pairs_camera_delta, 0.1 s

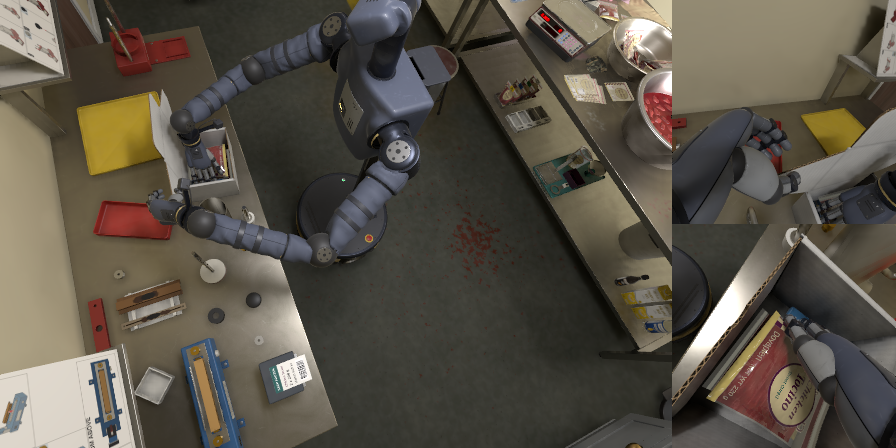R -476 -237 1264, -16 -8 98, 20 97 11, 31, tips 55 104 74, 27 144 97, 4 156 99, -18 145 98, -40 123 85. L -481 -90 970, -26 -50 83, 96 -19 18, 28, tips 15 -25 124, 21 -68 125, 4 -69 125, -12 -69 121, -28 -71 109. Base. Camera 2062, 11 -33 -94

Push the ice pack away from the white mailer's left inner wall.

R: position x=-1 y=-7 z=+1 rotation rx=+1.4 ry=-0.4 rz=+0.3 grip=-2 thumb thumb_x=+0 thumb_y=+0 thumb_z=+0 index index_x=+0 index_y=+0 index_z=+0 middle middle_x=+0 middle_y=-4 middle_z=+5 ring ring_x=+0 ring_y=+0 ring_z=-1 little little_x=+0 little_y=+0 little_z=-1 | L: position x=+0 y=+0 z=+0 rotation rx=+0.0 ry=+0.0 rz=+0.0 thumb thumb_x=+0 thumb_y=+0 thumb_z=+0 index index_x=+0 index_y=+0 index_z=+0 middle middle_x=+0 middle_y=+0 middle_z=+0 little little_x=+0 little_y=+0 little_z=+0 | base forward=+0 left=+0 turn_left=+0.0
